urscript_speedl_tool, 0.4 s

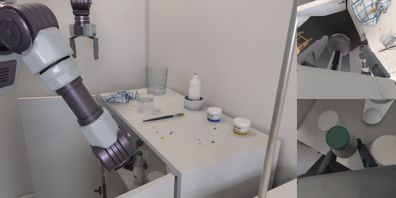R -37 645 958, 33 69 64, 89 0 -45, 53. L -286 145 1062, 0 100 0, 95 0 -32, 104. Camera 1176, 0 31 95, 100 0 0

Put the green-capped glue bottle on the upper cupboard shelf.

speedl(in_tool([-0.009, -0.001, 0.009, 0.00, 0.00, 0.00]), a=5) # right
rq_move(43) # right
speedl(in_tool([0.000, 0.000, 0.000, 0.00, 0.00, 0.00]), a=5) # left
rq_move(0) # left
